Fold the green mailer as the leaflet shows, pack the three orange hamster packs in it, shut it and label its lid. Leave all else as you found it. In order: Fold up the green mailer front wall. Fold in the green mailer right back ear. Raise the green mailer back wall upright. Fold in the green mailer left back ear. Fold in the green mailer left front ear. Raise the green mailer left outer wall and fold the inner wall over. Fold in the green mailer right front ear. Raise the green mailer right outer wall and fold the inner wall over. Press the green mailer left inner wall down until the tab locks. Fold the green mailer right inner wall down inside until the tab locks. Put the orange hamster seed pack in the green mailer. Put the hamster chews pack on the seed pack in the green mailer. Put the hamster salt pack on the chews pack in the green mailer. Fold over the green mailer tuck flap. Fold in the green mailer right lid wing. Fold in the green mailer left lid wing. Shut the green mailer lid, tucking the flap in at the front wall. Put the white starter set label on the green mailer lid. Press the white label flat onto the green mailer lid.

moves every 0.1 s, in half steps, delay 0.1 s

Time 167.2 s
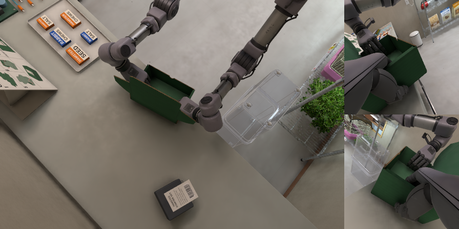C571 R498771373513599500588489453018t515535622i522568625m505569624r487569621l468567609e521725443 L549774346500599517577511438003t517460622i521441625m505444624r489447621l470441609e607737388

hold
hold
R493508510499502494500
R494502508496500489500
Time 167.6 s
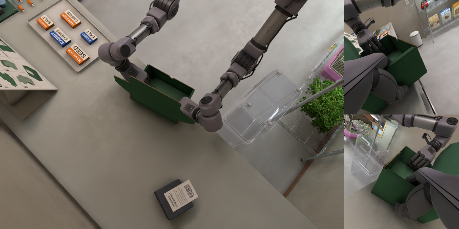C571 R498771373514599500588488453018t516536622i522568625m505569624r487569621l468567609e521725443 L549774346500599517577511438003t517460622i521441625m505444624r489447621l470441609e607737388

R495498506496500489500
R498496503496502492500t503523490i498481494m500489497r500496499l500497500
hold
R500500503500500500500
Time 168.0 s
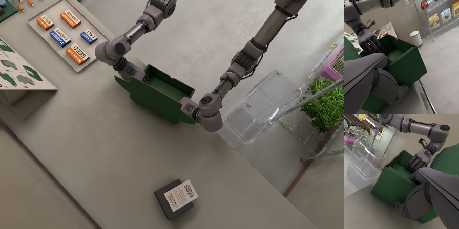C571 R498770374521598496586480454011t515538621i522563624m505564624r488566621l468566609e517725444 L549774346500599517577511438003t517461622i521442625m505444624r489447621l470441609e608737388

R500502503502500504500t503523490i499485495m500493498r500498500l500497499
R502504501504500505500
R502506501505500506500
R502506501504500508500t504523490i499486496m500494499r500498500l499499500
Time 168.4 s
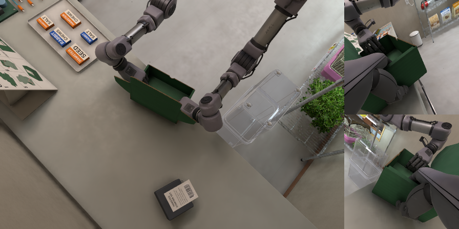C571 R497771374518598498587483454006t515540621i522560623m505561623r488563620l469563609e518724443 L549774346500599517577511438003t517461622i521442625m505444624r489447621l470441609e608737388

R503508502504500508500l499499500
R503508502505500506500t504524489m500493498l499499500
Rt504525488i499485495m500492498r500498500l500500501
hold
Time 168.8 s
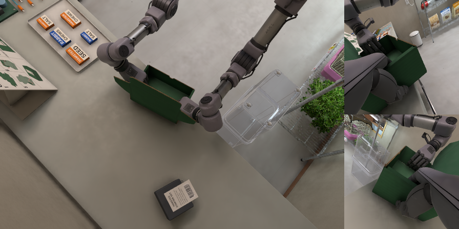C571 R497771374513599501588489453005t515540622i522559624m505560624r488562620l469563609e520724442 L549774346500599517577511438003t517461622i521441625m505444624r489447621l470441609e608737388

hold
Ri499484494m500492497r500498500l500498500
hold
Rr500497499l500497499
R503508502506502495500
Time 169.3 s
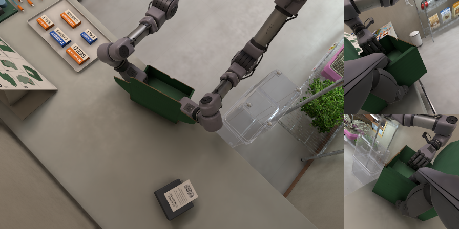C571 R497771374513599501588489453003t515541621i521559625m505560625r488561621l469562610e520724442 L549774346500599517577511438003t517461622i521441625m505444624r489447621l470441609e608737388

R502510501513502490500
R502512501520502487500t504525488i499485494l499500500
R502516501522502487500
R505518504518502489500
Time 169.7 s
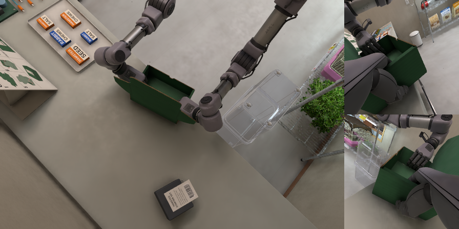C571 R497771373520597511587488452003t515540622i521558625m505559624r488560620l469562609e516718439 L549774346500599517577511438003t517461622i521441625m505444624r489447621l470441609e608737388

R505522506513504492500
R506524509
R508528513
R509532514
